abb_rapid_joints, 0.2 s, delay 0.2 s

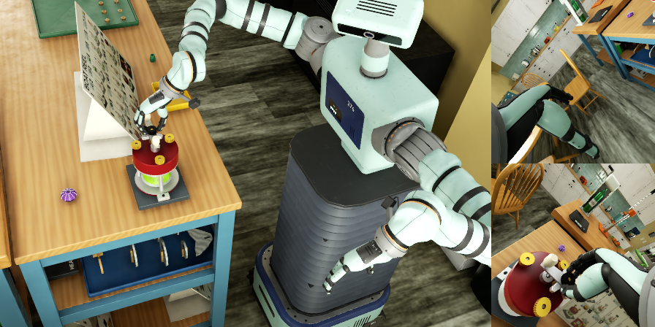R joints 101 60 -78 102 94 -93 105, 580 -151 190, -1 0 -100, 99 -15 -1, 22, tips 13 25 104, 20 59 105, 4 59 105. L joints -26 83 64 123 120 -99 53, 356 447 249, 0 0 -100, -100 0 0, 81, tips 13 10 103, 18 -89 104, 3 -90 105. Torso joints 218. Base. Camera 841 877 1188, -32 -61 -73, -92 39 8
T_ROB_R: MoveAbsJ [100.5,59.5,-77.8,101.9,94.2,-92.7,104.5], vmax, fine, tool0;
T_ROB_R: g_MoveTo 21.8;
T_ROB_R: Set_thumb [12.8,24.6,104.0];
T_ROB_R: Set_index [20.0,59.4,105.2];
T_ROB_R: Set_middle [4.2,58.6,105.0];
T_ROB_L: MoveAbsJ [-26.5,83.2,63.8,123.1,120.3,-98.6,52.5], vmax, fine, tool0;
T_ROB_L: g_MoveTo 80.6;
T_ROB_L: Set_thumb [12.7,10.3,103.3];
T_ROB_L: Set_index [17.8,-89.0,104.3];
T_ROB_L: Set_middle [3.4,-89.5,105.3];
Set_torso [218.1];
Set_base [0.0,0.0,0.0];

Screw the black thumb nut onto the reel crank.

T_ROB_R: MoveAbsJ [86.8,63.0,-61.6,92.6,112.2,-71.9,23.1], vmax, fine, tool0;
T_ROB_R: g_MoveTo 19.8;
T_ROB_R: Set_thumb [12.9,24.5,104.1];
T_ROB_R: Set_index [20.0,57.2,105.1];
T_ROB_R: Set_middle [4.2,56.7,104.1];
T_ROB_L: MoveAbsJ [-26.5,83.2,63.7,123.0,120.2,-98.6,52.4], vmax, fine, tool0;
Set_base [-0.1,0.0,0.0];
